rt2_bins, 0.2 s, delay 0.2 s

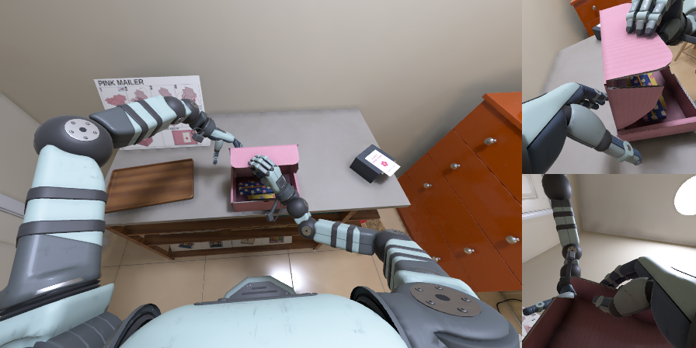R 482 -4 1012, 67 74 2, -2 -1 100, 14, tips 13 27 104, 18 54 105, 6 55 106, -11 56 103. L 559 78 964, -38 -3 -92, -38 92 13, 81, tips 12 11 103, 18 -86 105, 3 -89 105, -10 -90 102. Base. Head -4 56. Camera 125 -5 1497, 56 -4 -83, -7 -100 0

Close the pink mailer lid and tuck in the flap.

0 120 128 120 127 139 125 123 128 128 128 129 127 129 127 130 128 128 132 127 121 126 130 126 124 125 1 128 128 128 128 128 128 128 128 128 128 128 128 128 128 128 128 128
